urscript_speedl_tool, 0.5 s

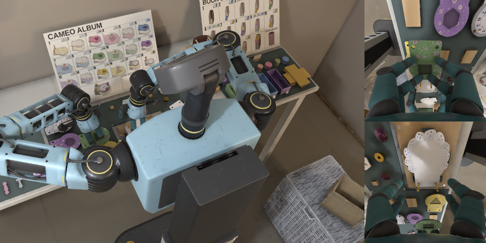R -54 1140 803, -15 98 -8, 46 0 -89, 85, tips 19 -51 131, 19 51 131, -19 52 131, -19 -51 131. L -173 1109 733, 18 98 9, -45 0 89, 37, tips 19 26 131, 19 -27 132, -19 -11 127, -19 12 127. Base. Camera 1204, 10 80 59, 99 -12 0

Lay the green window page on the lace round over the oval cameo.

speedl(in_tool([0.173, -0.113, -0.004, 0.01, 0.23, 0.00]), a=5) # right
rq_move(170) # right
set_thumb([0.000, 0.040, -0.041]) # right
set_index([0.000, -0.039, -0.041]) # right
set_middle([0.000, -0.040, -0.040]) # right
set_ring([0.000, 0.040, -0.041]) # right
speedl(in_tool([-0.196, 0.004, 0.041, 0.00, 0.00, 0.00]), a=5) # left
rq_move(204) # left
set_thumb([0.000, 0.000, 0.000]) # left
set_index([0.000, 0.000, 0.000]) # left
set_middle([0.000, 0.000, 0.000]) # left
set_ring([0.000, 0.000, 0.000]) # left
set_base([0.000, 0.000, 0.000])
